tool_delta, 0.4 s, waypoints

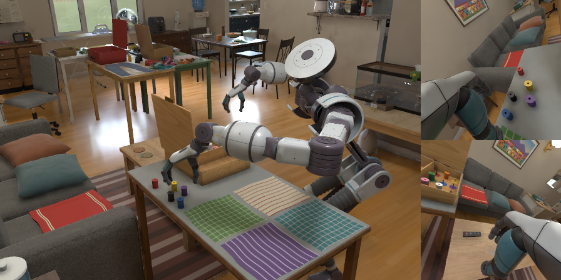R 133 776 2275, 0 100 0, -100 0 -10, 59, tips 21 18 153, 30 97 155, 6 97 155. L -138 771 1374, -1 100 -1, 100 1 -8, 85, tips 22 -5 153, 30 -111 154, 6 -111 155. Base. Camera 915, -1 40 92, 100 3 0

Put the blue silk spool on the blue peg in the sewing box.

R500500500500500500501t500500500i500499500m500500500 L508491511500500500488t500493500i500508500m500506500 B500500500
